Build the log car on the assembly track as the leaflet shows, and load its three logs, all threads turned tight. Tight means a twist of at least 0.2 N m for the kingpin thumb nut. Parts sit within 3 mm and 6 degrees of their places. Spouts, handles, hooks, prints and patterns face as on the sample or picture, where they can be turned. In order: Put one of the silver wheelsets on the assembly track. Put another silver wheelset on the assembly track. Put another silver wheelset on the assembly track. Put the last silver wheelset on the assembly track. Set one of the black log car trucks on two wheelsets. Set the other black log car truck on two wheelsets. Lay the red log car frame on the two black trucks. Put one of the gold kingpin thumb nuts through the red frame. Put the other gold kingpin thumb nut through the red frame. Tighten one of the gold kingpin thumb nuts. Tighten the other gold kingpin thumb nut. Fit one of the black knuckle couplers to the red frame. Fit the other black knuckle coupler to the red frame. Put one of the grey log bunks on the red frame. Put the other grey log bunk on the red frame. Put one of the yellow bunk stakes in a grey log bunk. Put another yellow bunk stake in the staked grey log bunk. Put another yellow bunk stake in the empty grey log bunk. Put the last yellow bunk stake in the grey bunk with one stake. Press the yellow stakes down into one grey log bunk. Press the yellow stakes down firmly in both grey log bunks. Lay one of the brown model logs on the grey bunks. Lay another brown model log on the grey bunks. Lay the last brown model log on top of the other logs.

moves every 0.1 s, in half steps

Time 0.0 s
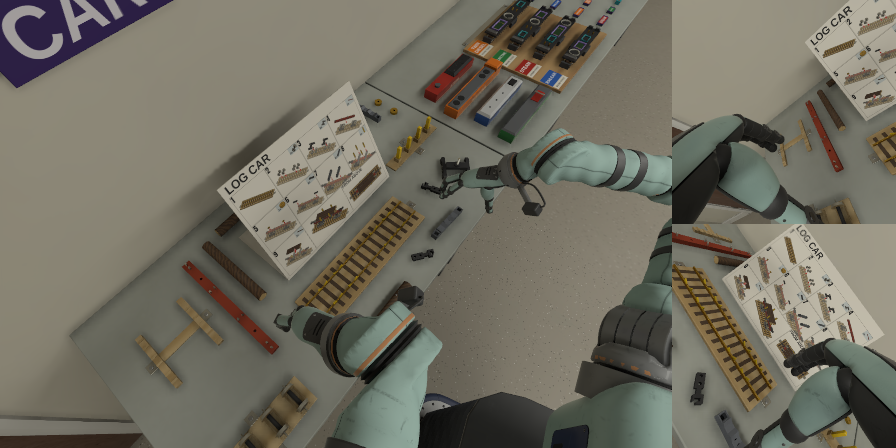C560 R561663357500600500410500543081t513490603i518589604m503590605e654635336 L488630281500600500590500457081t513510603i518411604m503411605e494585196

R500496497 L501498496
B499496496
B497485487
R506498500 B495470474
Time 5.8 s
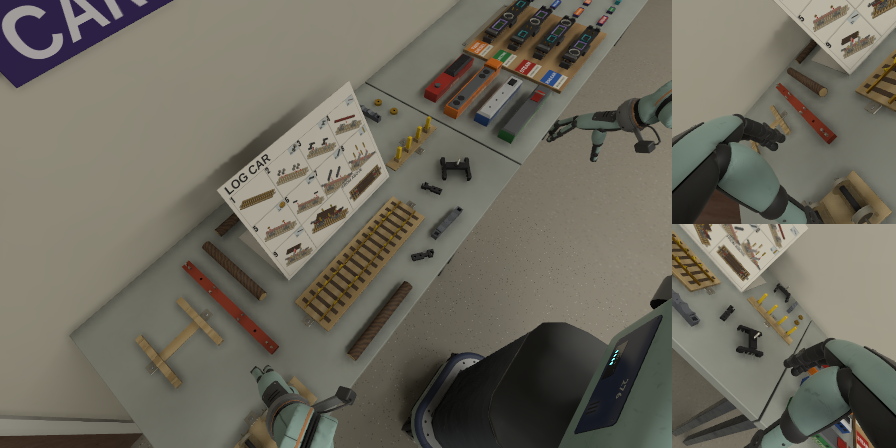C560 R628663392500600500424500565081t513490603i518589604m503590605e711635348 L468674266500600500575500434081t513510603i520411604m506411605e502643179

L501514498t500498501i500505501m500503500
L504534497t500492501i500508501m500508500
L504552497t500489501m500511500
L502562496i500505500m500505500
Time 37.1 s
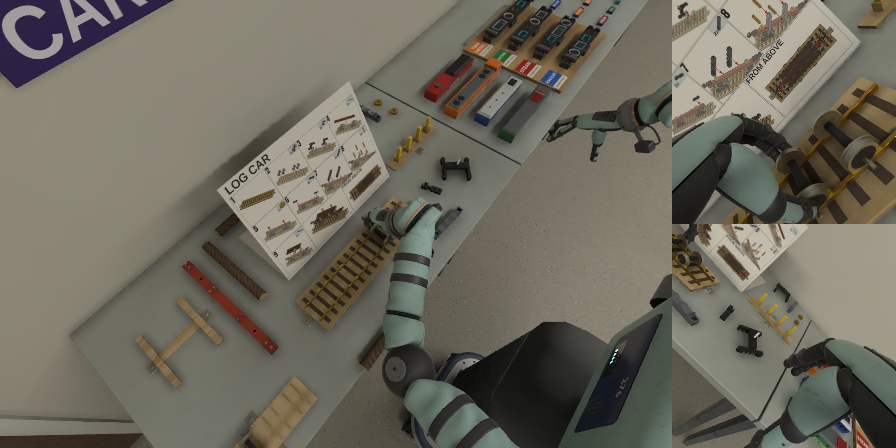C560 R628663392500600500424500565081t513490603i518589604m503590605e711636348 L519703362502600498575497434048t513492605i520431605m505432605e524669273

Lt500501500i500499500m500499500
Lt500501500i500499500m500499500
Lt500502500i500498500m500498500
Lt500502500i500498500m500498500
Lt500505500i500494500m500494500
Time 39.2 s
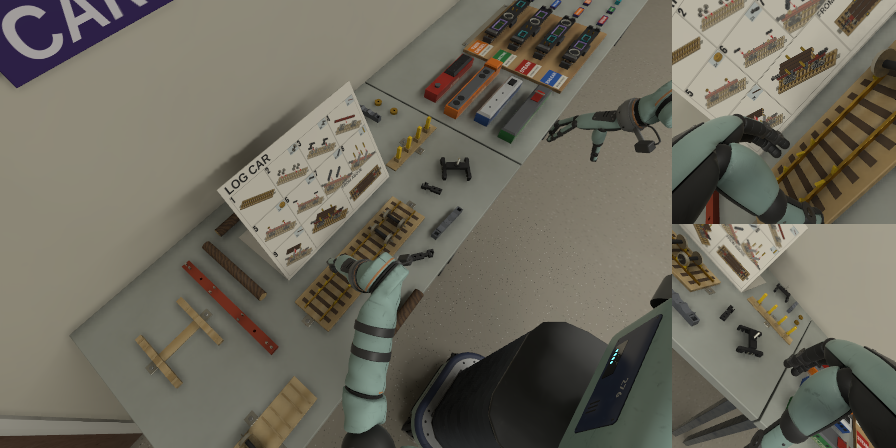C560 R628663392500600500424500565081t513490603i518589604m503590605e711635348 L497696325502600498575497434064t513499605i520422605m506422605e504675240

L445492403
L445494403
L444494405
L444492405
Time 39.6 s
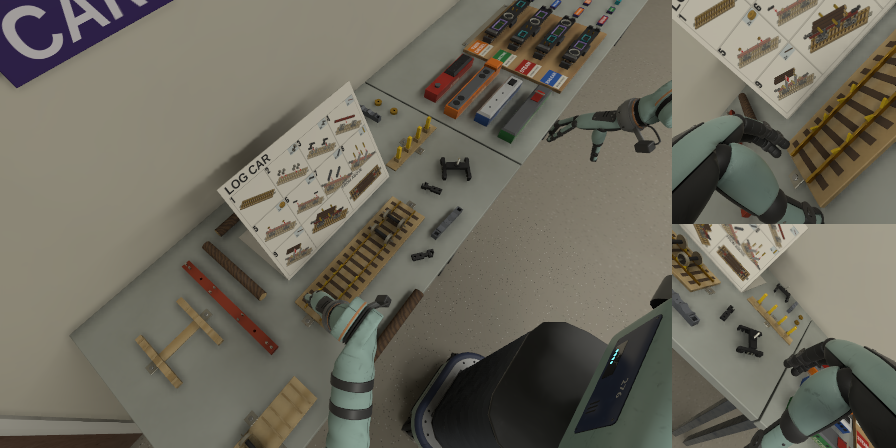C560 R628663392500600500424500565081t513490603i518589604m503590605e711636348 L485695304502600498575497434064t513499605i520422605m506422605e500675219

L446492406
L446492406498500499500
L446492406
L446494406498498499500e513484423
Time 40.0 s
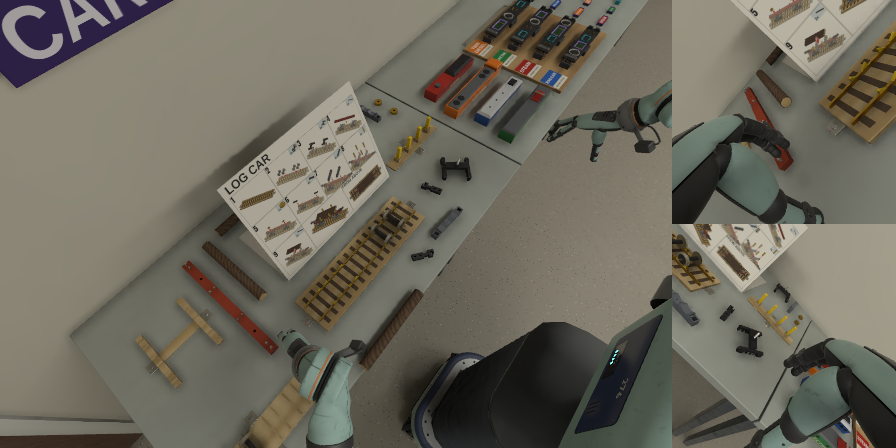C560 R628663392500600500424500565081t513490603i518589604m503590605e711636348 L473693284503600498575496434064t513499605i520422605m506422605e501670199

L444494405e518484428
L445492408e519482433
L445492408e521480439
L447494407498500499500e522482446
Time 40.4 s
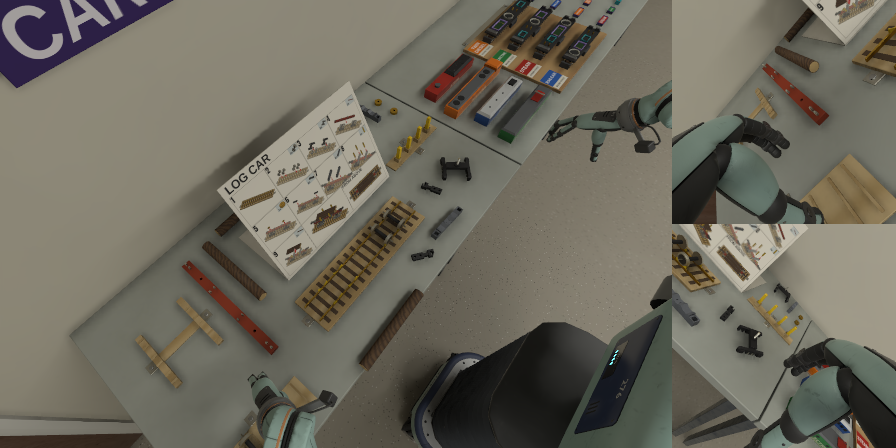C560 R628663392500600500424500565081t513490603i518589604m503590605e711635348 L460692263504600497575496434064t513499605i520422605m506422605e505666183

L450494410e520484454
L454494419e517488464
L465494438
L477494458
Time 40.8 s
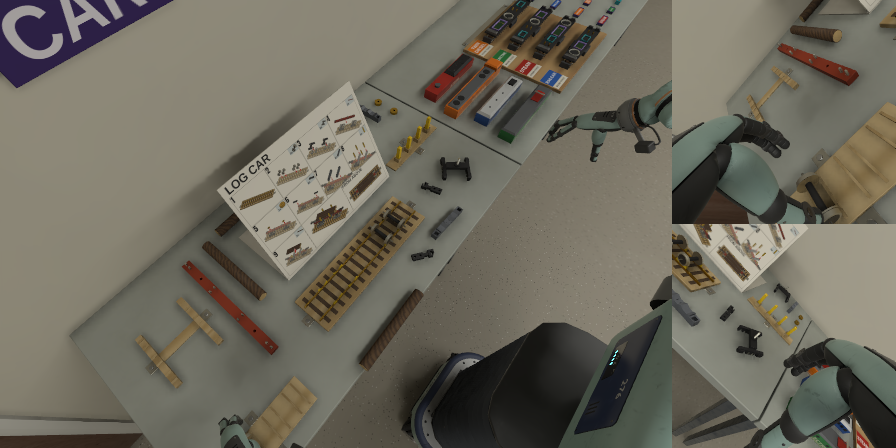C560 R628663392500600500424500565081t513490603i518589604m503590605e711636348 L450692246504600497575495434064t513499605i520422605m506422605e509664175

L489496478
hold
hold
hold
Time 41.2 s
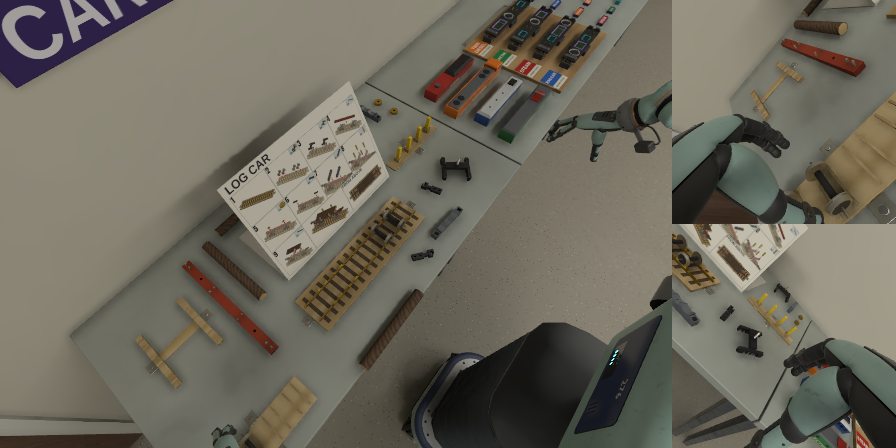C560 R628663392500600500424500565081t513490603i518589604m503590605e711636348 L449691243504600497575495434064t513499605i520422605m506422605e510663174

L502514501
L503532499
L503546499
L503552499t500498500i500503500m500502500
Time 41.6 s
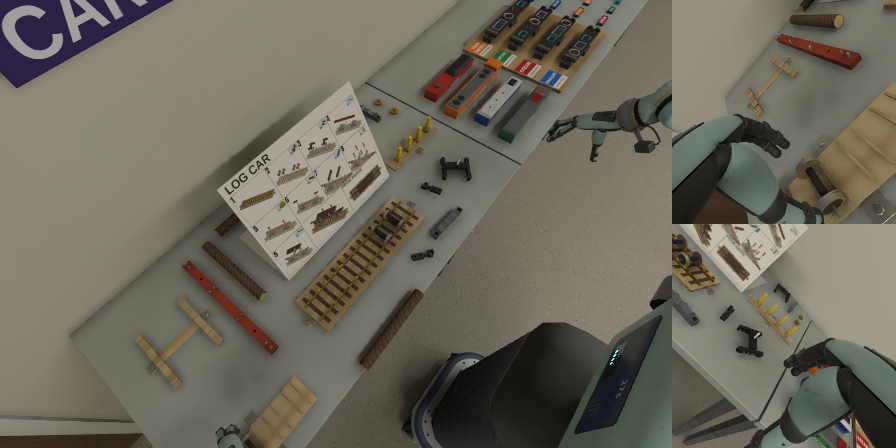C560 R628663392500600500424500565081t513490603i518589604m503590605e711636348 L449698243504600497575495434064t513499605i520422605m506422605e511667174

L501544498t500497500i500502500
L501530498t500491501i500505501m500505500
L503516499t500499500i500502500m500501500
Li499500500
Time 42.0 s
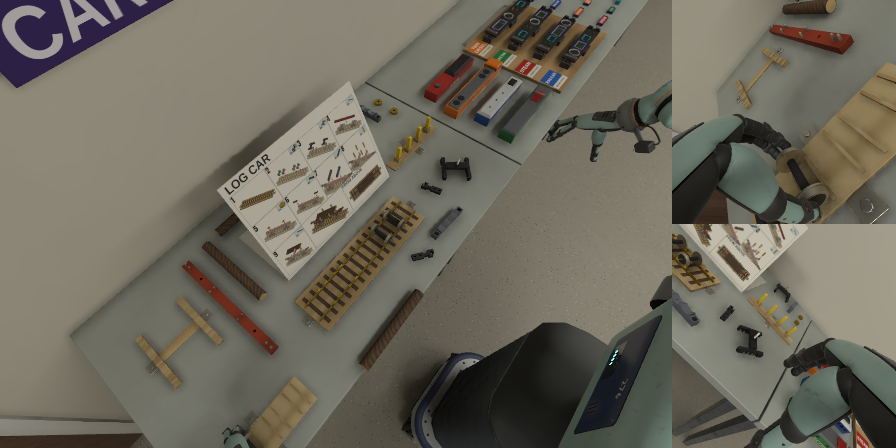C560 R628663392500600500424500565081t513490603i518589604m503590605e711636348 L449706243504600497575495434056t513494605i520426606m506426605e513671175

Li500499499
Lt500500499i500502500m500503500
Lt500496500i500505500m500505500
Li500506500m500505500
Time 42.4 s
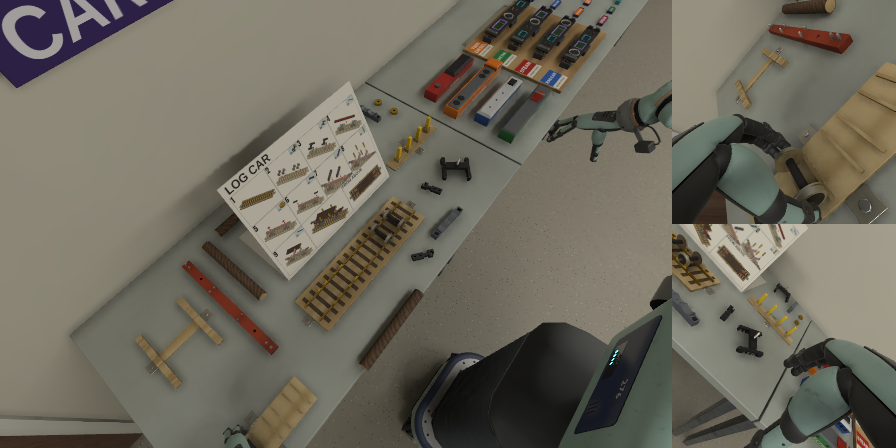C560 R628663392500600500424500565081t513490603i518589604m503590605e711636348 L449706243504600496575495434055t513495604i520428605m506428605e513671175

Lt500495500i500505500m500505500
Li501500500m500505500
Lt500499500i500501500m500501500
Lt500493500i500504500m500502500
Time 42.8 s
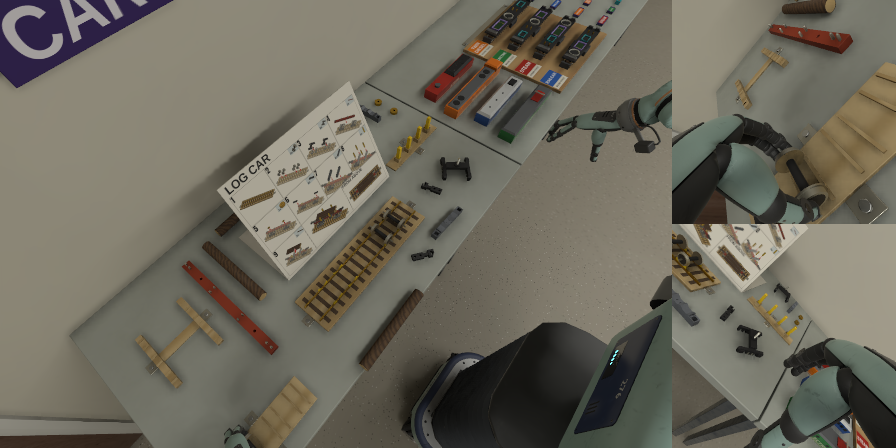C560 R628663392500600500424500565081t513490603i518589604m503590605e711636348 L449706243504600496575495434051t513494605i520430605m506430605e513671175

Lt500486499i499508500m500505499
Lt501482498i499509499m500508498
hold
Lt501483498i499510499m499509498
